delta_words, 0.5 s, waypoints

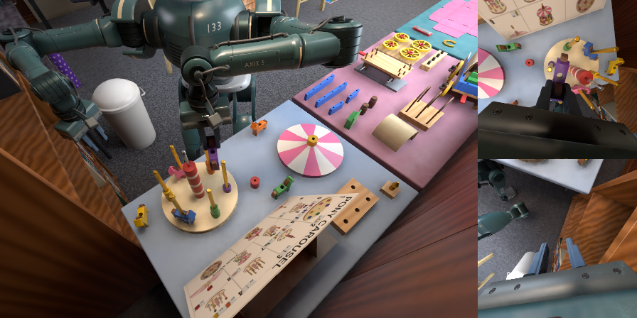R -447 569 455, 1 100 1, -34 1 -94, 35. L -87 495 382, 2 99 -16, -99 0 -15, 22. Base. Camera 750, -3 83 56, 100 3 0

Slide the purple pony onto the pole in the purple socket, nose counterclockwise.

R right 0 L right 21 down 25 away 3 tipaway 1 close 20 B500500500
